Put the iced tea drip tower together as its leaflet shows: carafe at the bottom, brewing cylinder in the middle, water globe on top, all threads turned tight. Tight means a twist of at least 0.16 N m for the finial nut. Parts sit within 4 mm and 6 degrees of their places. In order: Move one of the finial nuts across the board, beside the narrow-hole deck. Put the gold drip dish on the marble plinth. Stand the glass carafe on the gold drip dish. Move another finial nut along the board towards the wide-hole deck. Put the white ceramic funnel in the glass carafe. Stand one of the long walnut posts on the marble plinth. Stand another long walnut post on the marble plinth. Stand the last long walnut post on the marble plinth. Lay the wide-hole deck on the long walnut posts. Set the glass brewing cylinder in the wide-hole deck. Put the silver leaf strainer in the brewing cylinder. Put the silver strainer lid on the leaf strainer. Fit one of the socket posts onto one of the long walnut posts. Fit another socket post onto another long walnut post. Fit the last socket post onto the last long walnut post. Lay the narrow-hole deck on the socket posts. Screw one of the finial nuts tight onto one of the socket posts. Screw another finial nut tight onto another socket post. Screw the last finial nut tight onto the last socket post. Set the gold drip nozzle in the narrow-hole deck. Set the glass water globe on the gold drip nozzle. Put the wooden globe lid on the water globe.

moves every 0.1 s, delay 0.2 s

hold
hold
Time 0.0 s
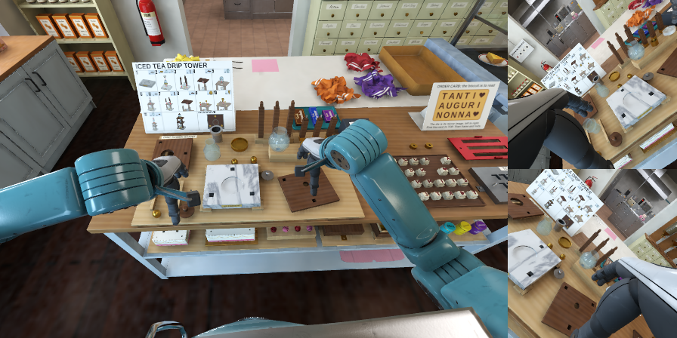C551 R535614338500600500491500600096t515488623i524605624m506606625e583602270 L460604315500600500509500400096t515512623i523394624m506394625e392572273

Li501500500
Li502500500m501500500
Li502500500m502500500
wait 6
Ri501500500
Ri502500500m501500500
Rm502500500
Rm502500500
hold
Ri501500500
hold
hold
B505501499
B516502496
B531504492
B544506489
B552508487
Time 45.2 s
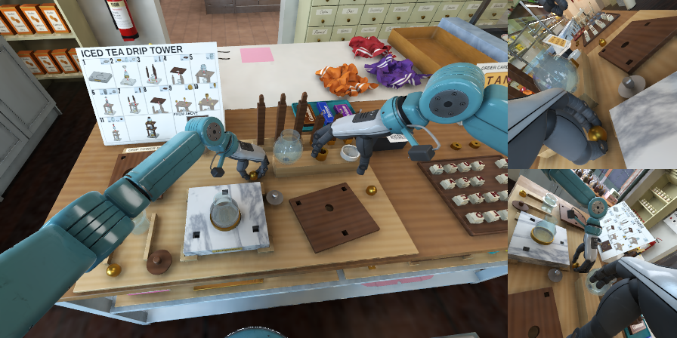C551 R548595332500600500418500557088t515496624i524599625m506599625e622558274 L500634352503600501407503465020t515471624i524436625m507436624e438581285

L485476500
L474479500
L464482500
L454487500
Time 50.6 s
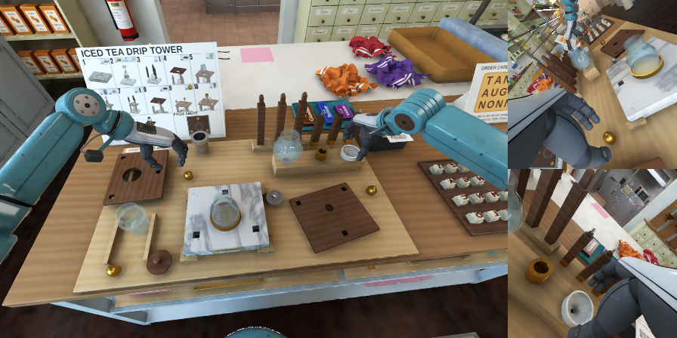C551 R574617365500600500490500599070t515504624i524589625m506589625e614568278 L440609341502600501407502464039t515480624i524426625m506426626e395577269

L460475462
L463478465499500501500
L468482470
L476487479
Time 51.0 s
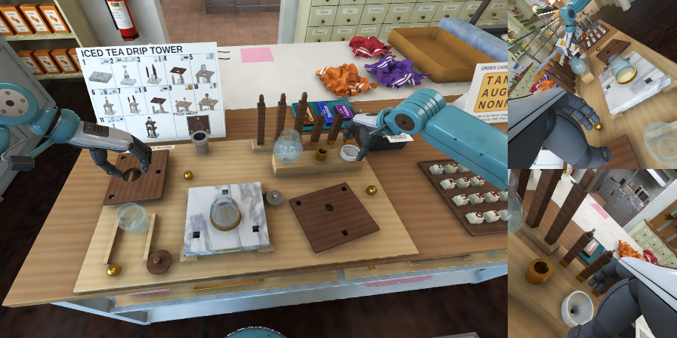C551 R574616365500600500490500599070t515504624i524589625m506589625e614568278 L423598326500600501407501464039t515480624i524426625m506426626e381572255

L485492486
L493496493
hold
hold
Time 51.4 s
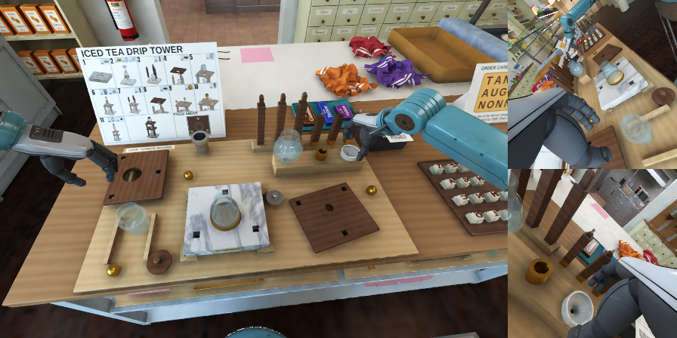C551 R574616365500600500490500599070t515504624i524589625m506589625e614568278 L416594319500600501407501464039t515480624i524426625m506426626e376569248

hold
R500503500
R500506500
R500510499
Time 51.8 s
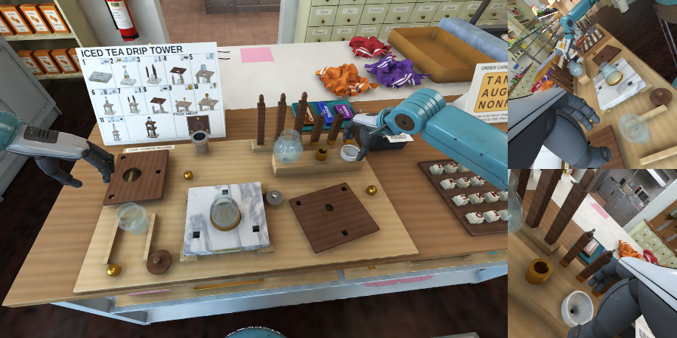C551 R574617365500600500490500599070t515504624i524589625m506589625e614568278 L416594319500600500407500464039t515480624i524426625m506426626e376569248

R500511499
R500510500
R500507500t500503500i500498500m500497500
R500504500t500508500i500492500m500492500
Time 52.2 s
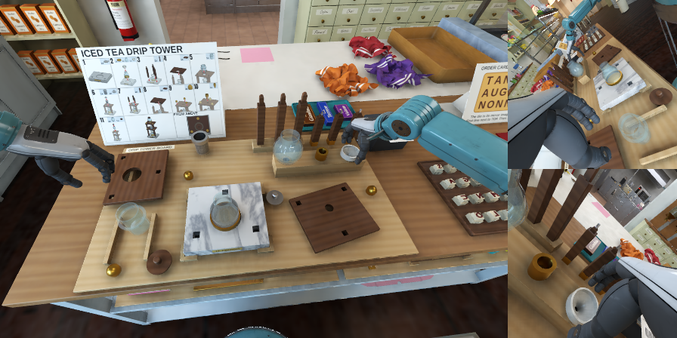C551 R574621365500600500490500599070t515504624i524589625m506589625e614569278 L416594319500600500407500464039t515480624i524426625m506426626e376569248

R500502500t500512500i500488500m500488500
Rt500511500i500489500m500488500
Rt500502500i500499500m500499500
Rt500507499i500498499m500498499
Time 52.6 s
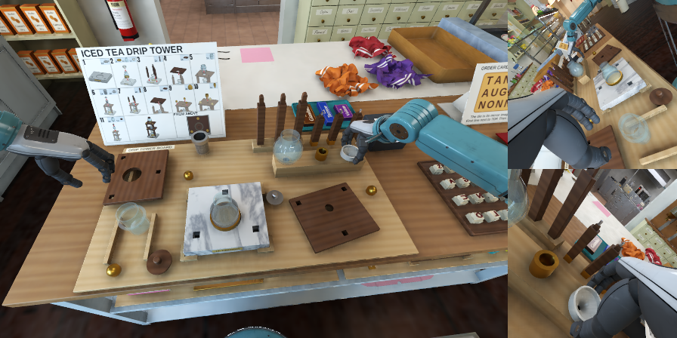C551 R573622365500600500490500599049t515514625i524579626m506578626e613570278 L416594319500600500407500464039t515480624i524426625m506426626e376569248

Rt501515498i499494499m500494498
Rt501519497i499491499m500491498
R500500500t501517497
R500499500t501519497i499488499m500489498
R500494500
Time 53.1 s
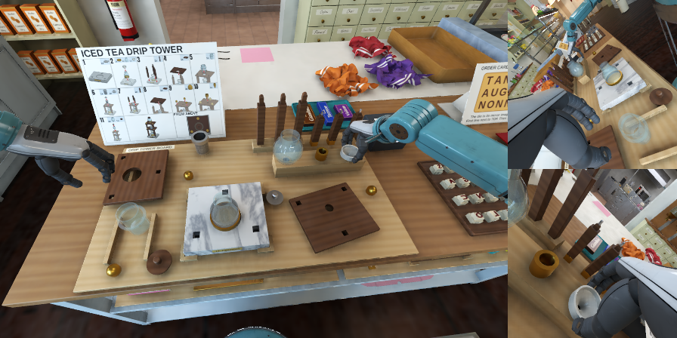C551 R574622365500600500490500599046t515517624i524579625m506578625e613570278 L416594319500600500407500464039t515480624i524426625m506426626e376569248

R500488500
R500484500t501520496i499490498
R499480500e503490503
R497474499e504487503
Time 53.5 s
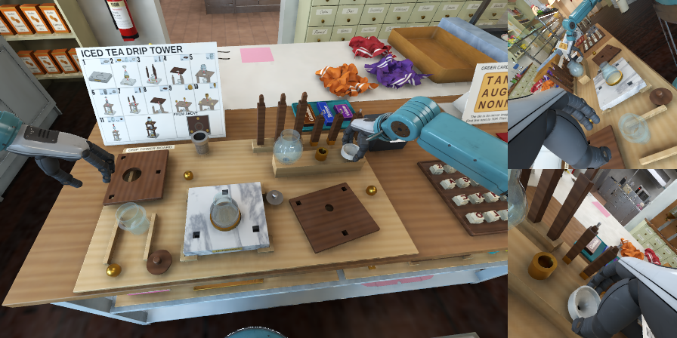C551 R574619365500600500490500599046t515516624i524577626m506577625e614568278 L416594319500600500407500464039t515480624i524426625m506426626e376569248

R495469497500499500500
R491468495500498500500
R486471493499498500500
R481475490499498500500
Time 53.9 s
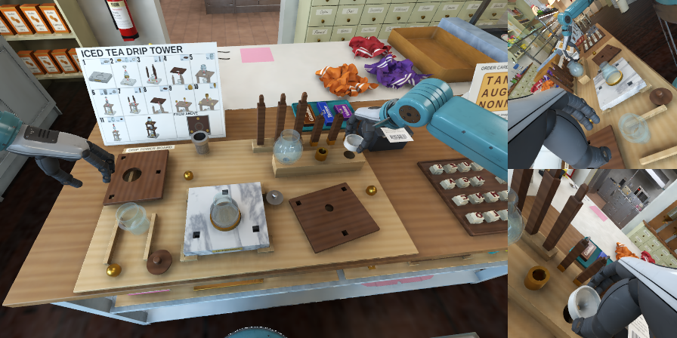C551 R571606364500600500488500599046t515516624i524578625m506577625e616563279 L416594319500600500407500464039t515480624i524426625m506426626e376569249

R477478488500498500500
R474481485500498500500
R470483483500497500500
R465487481500497500500
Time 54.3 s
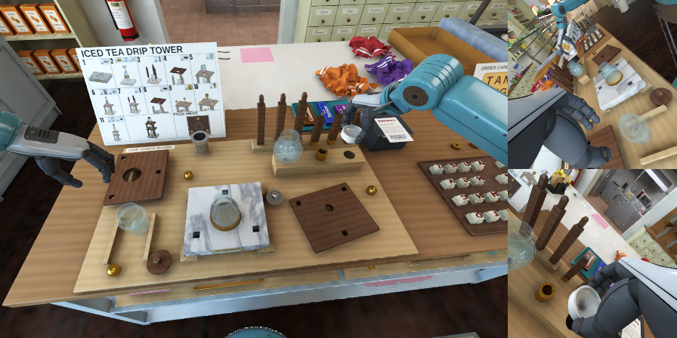C551 R563597359500600500486500599046t515516624i524578625m506577625e615562282 L416594319500600500407500464039t515480624i524426625m506426626e376569248

R460490478499497500500
R454492475499496500500
R449494472500496500500
R446495470500495500500e473505520 L499500500
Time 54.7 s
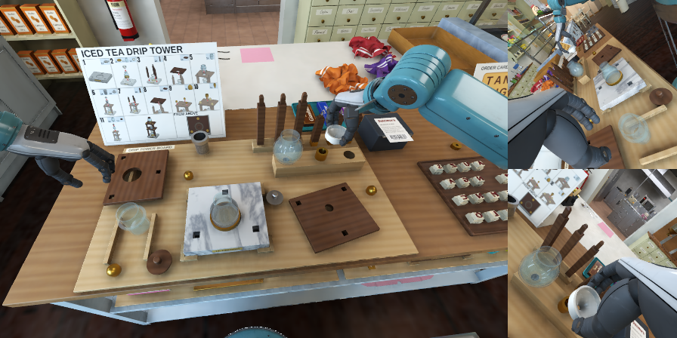C551 R548592350500600500481500598046t515516624i524578625m506577625e609563287 L416594319500600500407500464039t515480624i524426625m506426626e376569248

R445495470500495500500e468504522
R445495470500495500500e462505522
R446495470499496500500e457505521
R446496470499496500500e454504519
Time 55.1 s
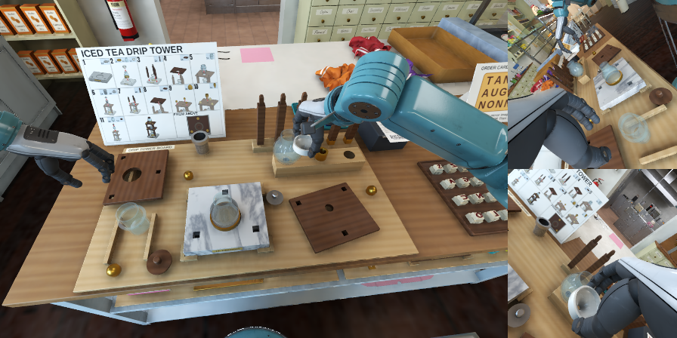C551 R524589338500600500475500597046t515516624i524578625m506577625e595566296 L416594319500600500407500464039t515480624i524426625m506426626e376568248

R446497471500496501500
R450500472500496501500
R456503475500496500500
R463507480500497500500
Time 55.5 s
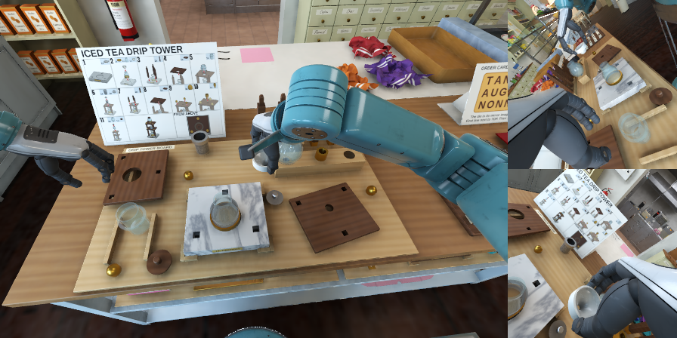C551 R501588325500600500469500595046t515516624i524578625m506577625e575568302 L416594319500600500407500464039t515480624i524426625m506426626e376569248

R470510484e474498503
R478515487500498500500e485493504
R485518491e493493504
R492518495e499495502
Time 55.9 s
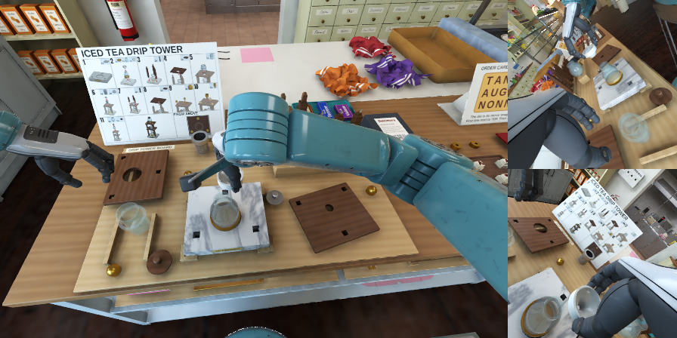C551 R486592317500600500466500594046t515516624i524578625m506577625e563567304 L416594319500600500407500464039t515480624i524426625m506426626e376569248

R497516499e502499500
R499510500
hold
hold
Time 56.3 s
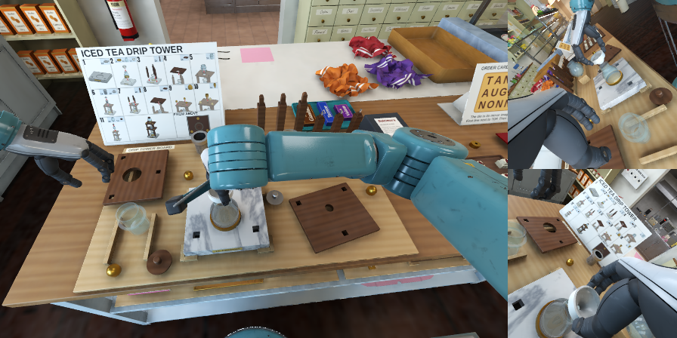C551 R483599315500600500465500594046t515516624i524578625m506577625e563566304 L416594319500600500407500464039t515480624i524426625m506426626e376568248

hold
R501500500
R500502501
R500504501
R500504500
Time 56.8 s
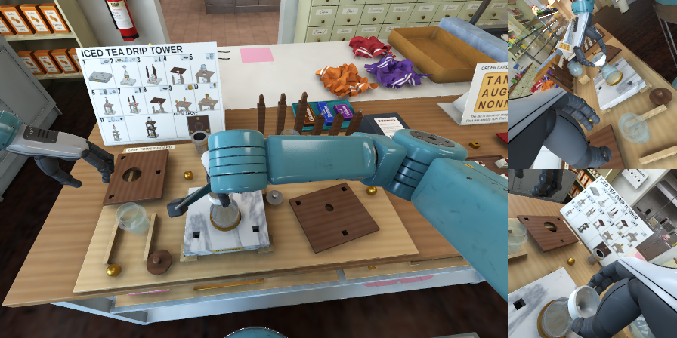C551 R483599315500600500465500594046t515516624i524578625m506577625e563567304 L416594319500600500407500464039t515480624i524426625m506426626e376568248

R500504500
R500503500
R500503500
R500503500
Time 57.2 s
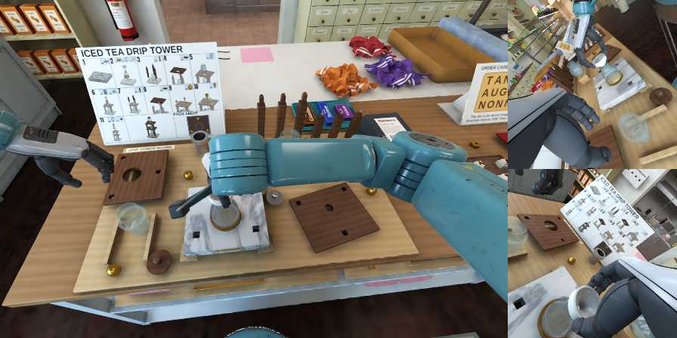C551 R483601315500600500465500594046t515516624i524578625m506577625e563567304 L416594319500600500407500464039t515480624i524426625m506426626e376568248

R500503500
R500504500
R500505500
R500505500
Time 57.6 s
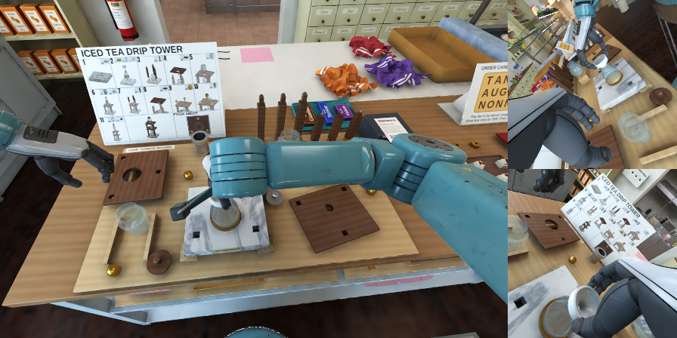C551 R483602315500600500465500594046t515516624i524578625m506577625e563568304 L416594319500600500407500464039t515480624i524426625m506426626e376568248

R500505500
R500505500
R500504500
R500503500
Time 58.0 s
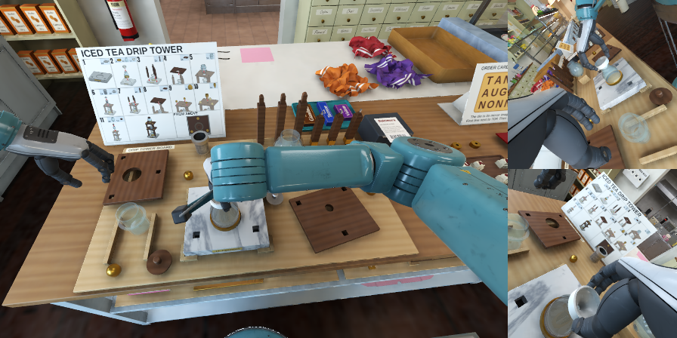C551 R483605315500600500465500594046t515516624i524578625m506577625e564569303 L416594319500600500407500464039t515480624i524426625m506426626e376568248

R500502500
R500503500
hold
R500500500
hold
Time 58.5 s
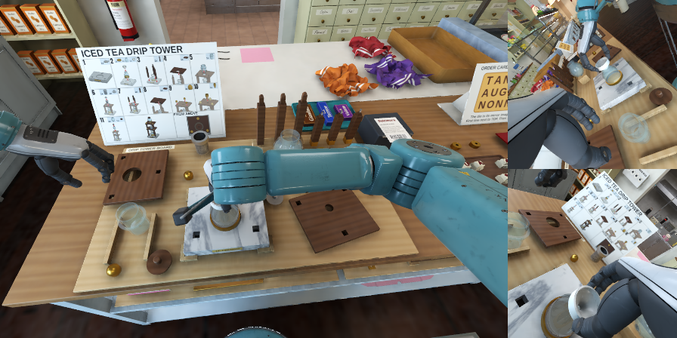C551 R483605315500600500465500594046t515516624i524577625m506577625e564570303 L416594319500600500407500464039t515480624i524426625m506426626e376569249

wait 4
Rt500514498i500493500m500493499
Rt500504500i500498500m500498500
Rt500499500i500501500m500501500
Rt500499500m500501500
Rt500499500i500502500m500502500
Rt500498500i500502500m500502500
Rt500494500i500506500m500507500
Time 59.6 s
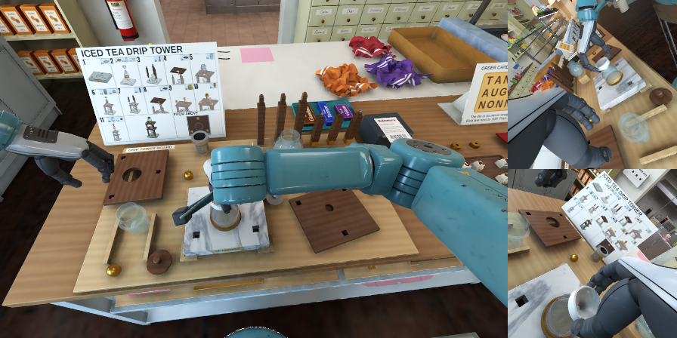C551 R483605315500600500465500594051t515514625i524580625m506579626e564570303 L416594319500600500407500464039t515480624i524426625m506426626e376568248

Rt500492500i500507500m500508500
Rt500494500
hold
hold
hold
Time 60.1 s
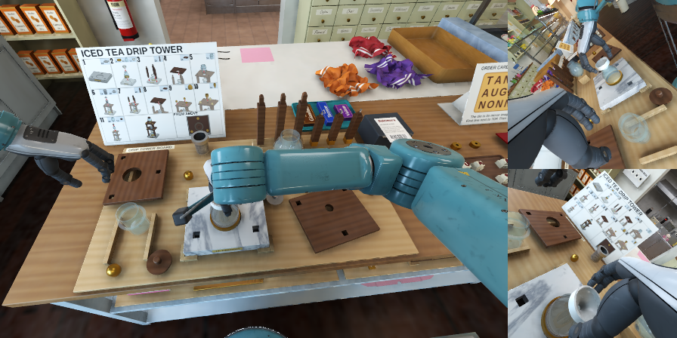C551 R483605315500600500465500594066t515506625i524587625m506587626e564570303 L416594319500600500407500464039t515480624i524426625m506426626e376568248

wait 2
R501498500
R501492500
R500485501
R500478503
R502474506500501500500t500503500i500496500m500497500
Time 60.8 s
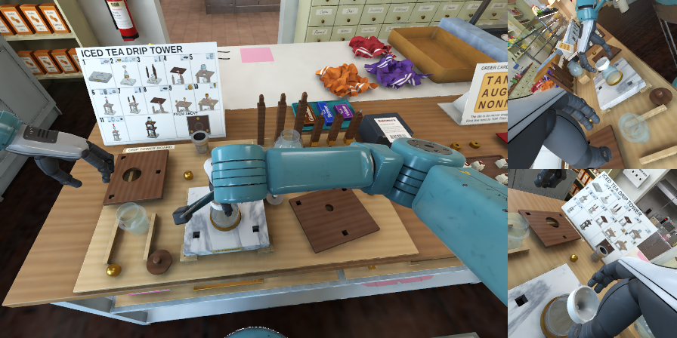C551 R483603315500600500465500594066t515506625i524587625m506587626e563568304 L416594319500600500407500464039t515480624i524426625m506426626e376568248

R504474513500502500500t500509500i500491500m500491500
R507475521500503500500t500512500i500488500m500488500
R511476532500504500500t500511500i500495500m500495500
R514477540500504500500t500503500i500495500m500495500
